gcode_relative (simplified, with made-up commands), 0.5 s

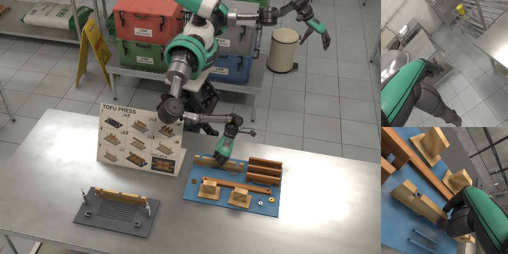R 298 -427 858, -25 -3 -97, 13 -99 0, 1, tips 15 35 124, 16 57 126, 6 43 73, -10 40 64, -22 39 58. L 574 90 1275, 0 0 -100, -100 0 0, 96, tips 15 12 123, 21 -106 124, 4 -106 125, -13 -107 122, -28 -104 102. Base. Camera 612 -1699 2330, -25 68 -69, 93 36 1

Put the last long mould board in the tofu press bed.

T1 G91 G1 X-0.6 Y-3.2 Z36.3 A0.0 B0.0 C0.0 S0.0
T1 M100 (thumb) 0.2 1.1 0.5
T1 M100 (index) 0.9 -0.7 0.4
T1 M100 (middle) 0.1 0.4 -4.0
T1 M100 (ring) 0.1 0.0 -4.1
T1 M100 (little) 0.6 0.0 -1.7
